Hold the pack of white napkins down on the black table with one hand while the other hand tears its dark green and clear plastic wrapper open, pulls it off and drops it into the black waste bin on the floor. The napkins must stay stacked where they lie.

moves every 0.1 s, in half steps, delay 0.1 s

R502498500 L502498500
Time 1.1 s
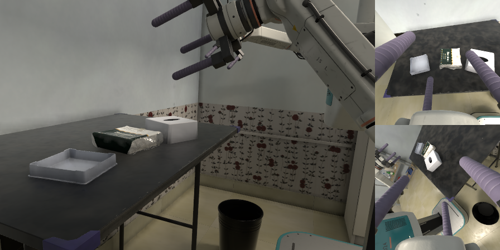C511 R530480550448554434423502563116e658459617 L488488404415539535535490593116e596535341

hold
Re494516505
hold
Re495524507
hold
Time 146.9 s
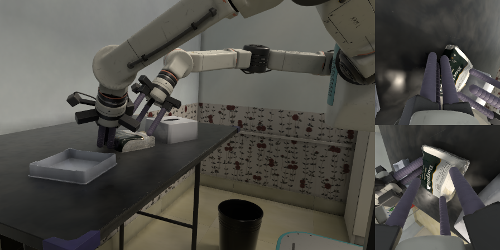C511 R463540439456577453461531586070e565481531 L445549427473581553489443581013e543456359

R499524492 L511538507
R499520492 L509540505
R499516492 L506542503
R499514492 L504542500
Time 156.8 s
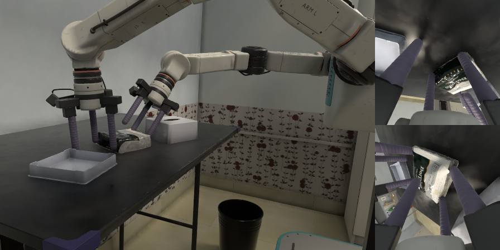C511 R461543440458578453461532586072e565482531 L442549417506600506468496595084e527445396

hold
hold
hold
hold
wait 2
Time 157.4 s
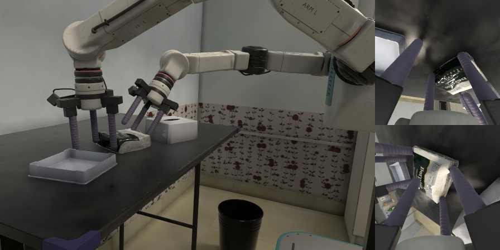C511 R461543440459578453461531587072e565482530 L442549417506600505468497595084e528445396

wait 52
L516498518504502498492
L516498520504502498490
L518498520504500496490
L518500518504500496490
L516500518
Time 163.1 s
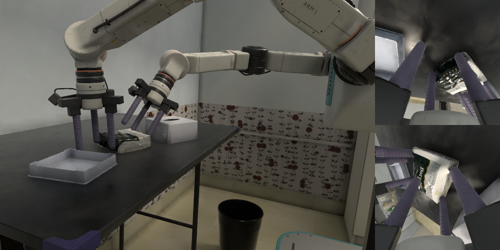C511 R461543440459578453461531587072e565482530 L443549418505600505468497595066e528444396

L516498518504502496492
L516498520e495504511
L516498518504500498495e497502508
L516500518e496504504
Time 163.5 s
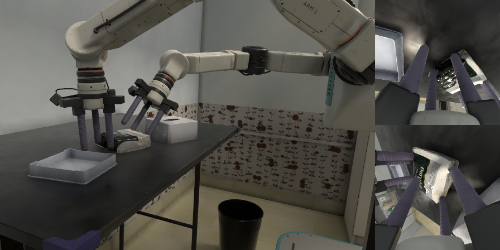C511 R461543440459578453461531587072e565482530 L443549418506600505469497595051e528443397

L516500518504500498493
L516500518
L516498518
hold
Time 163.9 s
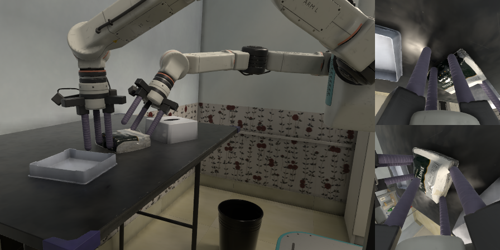C511 R461543440459578453461531587072e565482530 L444549419505600505468496595043e528443397

hold
hold
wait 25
R501498492 L507500507
R506498497 L500500500
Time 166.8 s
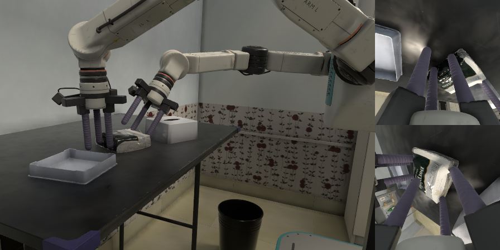C511 R461543440459578453461531587072e565482531 L444549419505600505469496595043e528443397

R508498503 L495500494
R511496507 L493492491504500498540
R509486507 L495462492502498498540
R506476503e500488500 L500436496500496500540
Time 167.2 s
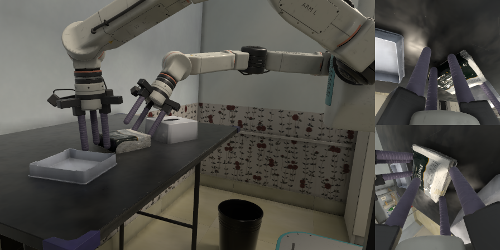C511 R463542441458577452460532586071e565481535 L442548417507599507468495595044e528444396

R504472502 L504448500498484502540
R502476502498500500460 L506478499498472502524
R500486502 L506496499496468500500
R500494502498502502500 L508498499496468500500e501492514
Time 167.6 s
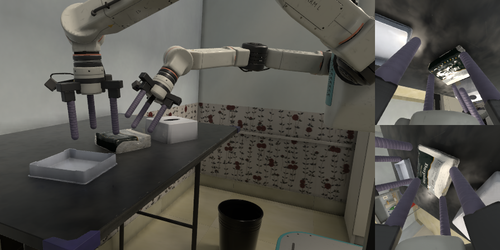C511 R463537441457576451460532586070e566478535 L442540417505600507455496589097e530440396

R498496500496504504500 L512496499496468502500e505486510
R496496502496504504500 L514494499496468502500e507486505
R492498501496504504500 L518496496498468502500e507488505
R488500501496504504500 L518498496498468502500e509486505
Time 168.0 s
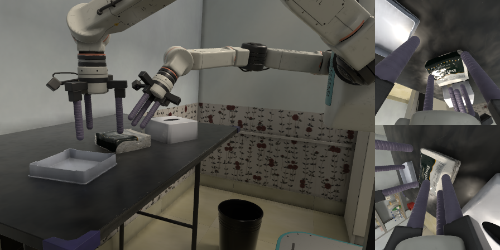C511 R461537441454574451462533586031e566479536 L444540416503600505434498575097e533435397

R486502501494504505500 L522496496496468502500
R484500504 L524494498496468502500
R492500505498502502500 L526496497496468500500
L528498495496468500500
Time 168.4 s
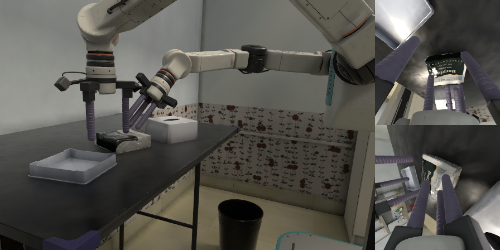C511 R458538441451572450463535586031e565481535 L449539415500600504418498557097e536430398

R502498502 L529498493496468502500e514486497
L534496495498468502500e515488486
L536496494498468502500e515484492
L536496494496468500500
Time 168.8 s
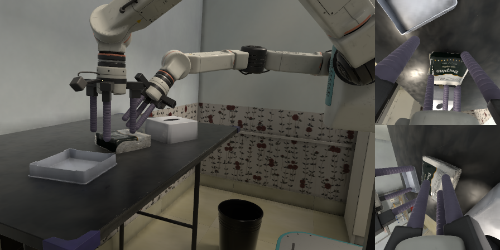C511 R457538441451571450463535586031e565481535 L454540414498600501407498537097e540426396

L538496494496468500500
L538496494496470502500
L526498495498480500500
L510498499
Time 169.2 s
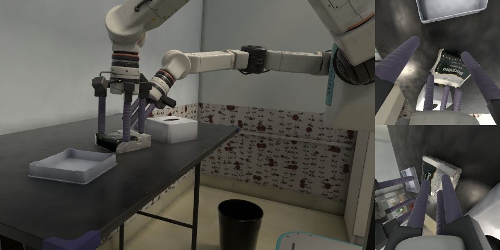C511 R457538442451571450463535586031e565481535 L462539412496600498401497512097e545420398

hold
hold
hold
hold
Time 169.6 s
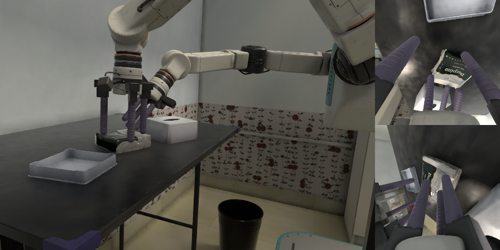C511 R457538441451572450463535586031e565481535 L463539412497600498401498511097e545420398

R504496502 L504494502
R504496502 L504494504
hold
hold
hold
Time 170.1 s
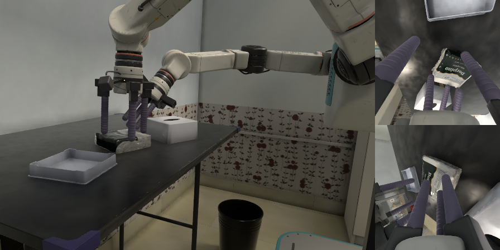C511 R458538442451571450463535586031e565481535 L463539413497600498401498511097e545420398

R506498497496500502485 L499496508500514500478
R509498493 L496496517500528500500
R509498491496502504500 L494496521500534500500
R509498491494502505500 L496496521500534500500
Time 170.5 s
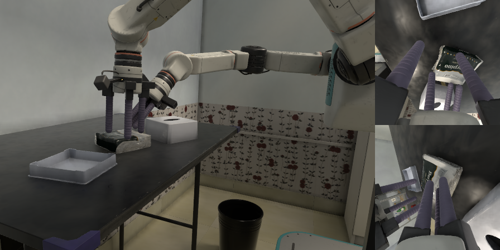C511 R458538440449569449463536586016e566481536 L462539416497600499404498528075e544421397

R511500493494502505500 L496498521500534500500
R509502493 L494498521500534500500
R508506495498500502500 L494496519500532500500
R504512500 L494496519500532498500
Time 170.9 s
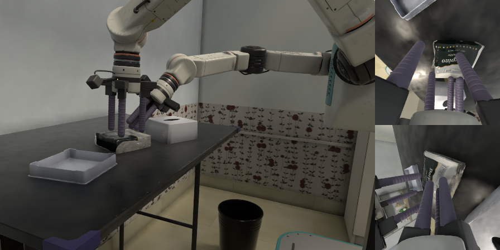C511 R460539438447567447463538585016e566482538 L460539420498600499414498551075e543423396

R502514502 L494496521500534498500e485514508
R502512502 L496496521500532500500
R504514502 L496496522500532500500
R504518502 L494498521500534500500
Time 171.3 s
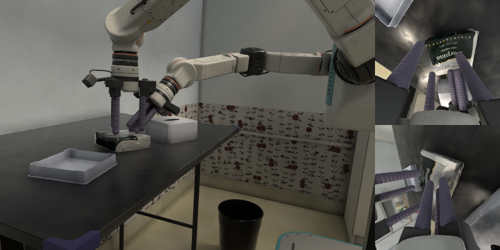C511 R460541439447566447462538585015e566483538 L459538424498600500430499571075e541425397

R502518500 L492500519500534500500
L492500519500532498500
L492498519500532498500
L494498519500532500500
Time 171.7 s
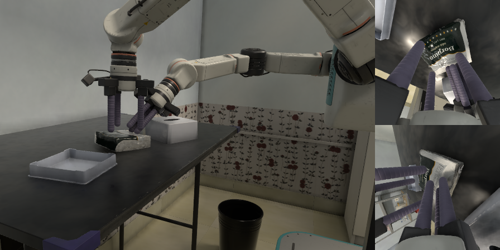C511 R460541439447566447462538584015e566484538 L457538428499600500450500587075e538428397

L494498521502532500500
L494500519502530500500
L497514510500520500500
L500526504e487514511
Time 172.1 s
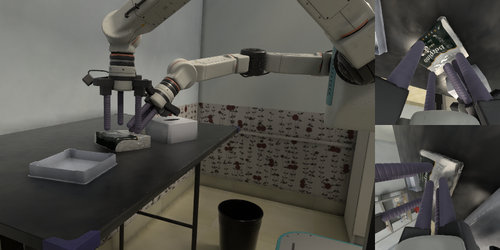C511 R460541439447566447462538584015e566484538 L455540432499600500469500595075e536430397

L500526502
L500520500
L502516500
L502520502
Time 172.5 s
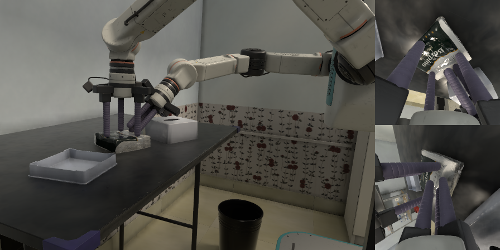C511 R460541439446566447462538584015e566484538 L455543432499600500470499595075e535432398

L502524502
L502528500
L502528500
hold
